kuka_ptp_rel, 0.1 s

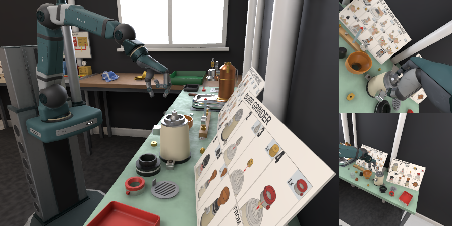R joints -14 6 102 32 -14, 586 138 1021, 10 -12 -99, 91 42 3, 19, tips 15 23 124, 15 71 125, 7 43 74. Torso joints 484. Base. Camera 1123 -459 1225, -60 73 -33, 78 63 -2

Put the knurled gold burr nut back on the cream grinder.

PTP_REL {A1 -0.25, A2 -0.56, A3 3.42, A4 -2.18, A5 3.65}
